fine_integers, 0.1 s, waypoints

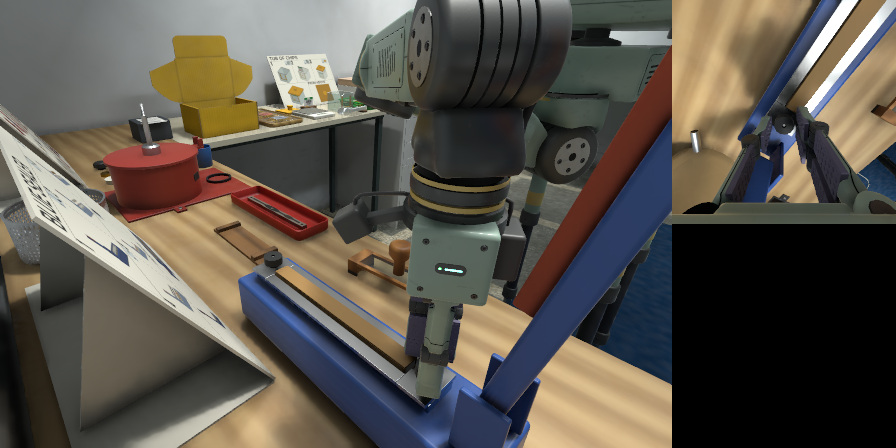R 766 141 910, 0 0 -100, -81 -59 0, 31. Base. Camera 979 268 1161, -57 -69 -46, -77 64 0
76609,14081,90960,-27970,14233,12,3071,0,0,0

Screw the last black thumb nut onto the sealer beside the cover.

76552,14136,90984,-30732,6376,25,3075,-9,47,1
